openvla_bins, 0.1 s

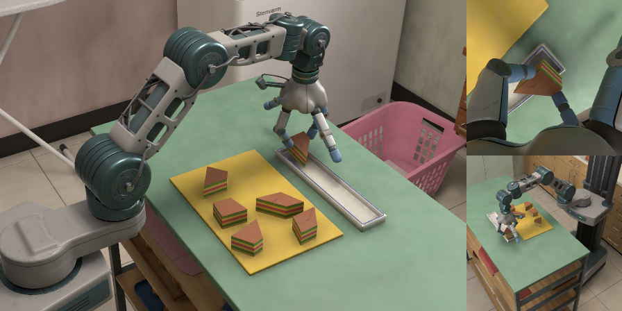R 156 -42 1624, -1 81 59, 83 -32 45, 43, tips 0 -31 157, 129 0 134, 0 31 157, -128 0 134. Base. Camera 982, 1 -81 -59

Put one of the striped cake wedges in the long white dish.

128 131 130 128 128 128 45 128 126 129 128 128 128 128 131 130 128 128 128 128 128 128
